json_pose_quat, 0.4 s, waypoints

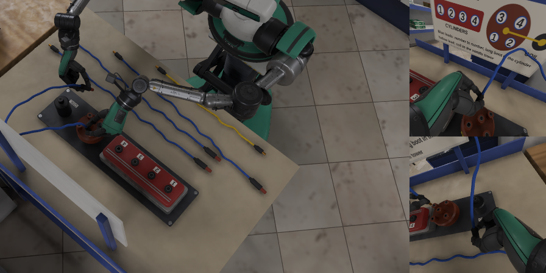R 615 -271 85, -8 75 -66, 82 -33 -47, 4, tips 15 34 124, 16 62 126, 6 45 63, -10 43 55, -22 42 51. L 732 -129 136, 47 -60 -64, -79 -62 0, 3, tips 15 -34 124, 16 -60 126, 7 -45 62, -10 -43 55, -22 -42 50. Base. Camera 1101 449 1559, -37 -18 -91, -62 78 10
{"right": {"position": [0.615, -0.271, 0.085], "rotation": [0.380, -0.801, -0.435, -0.157], "gripper": 0.004, "thumb": [0.015, 0.034, 0.124], "index": [0.016, 0.062, 0.126], "middle": [0.006, 0.045, 0.063], "ring": [-0.010, 0.043, 0.055], "little": [-0.022, 0.042, 0.051]}, "left": {"position": [0.732, -0.129, 0.136], "rotation": [0.186, 0.815, -0.395, 0.380], "gripper": 0.003, "thumb": [0.015, -0.034, 0.124], "index": [0.016, -0.060, 0.126], "middle": [0.007, -0.045, 0.062], "ring": [-0.010, -0.043, 0.055], "little": [-0.022, -0.042, 0.050]}, "base": [0.000, 0.000, 0.000]}

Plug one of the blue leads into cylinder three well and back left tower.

{"right": {"position": [0.615, -0.271, 0.086], "rotation": [0.380, -0.800, -0.436, -0.158], "gripper": 0.000, "thumb": [0.017, 0.047, 0.120], "index": [0.018, 0.046, 0.121], "little": [-0.021, 0.042, 0.051]}, "left": {"gripper": 0.000, "thumb": [0.017, -0.048, 0.119], "index": [0.018, -0.045, 0.120], "middle": [0.007, -0.045, 0.063], "ring": [-0.011, -0.043, 0.056], "little": [-0.021, -0.042, 0.051]}}
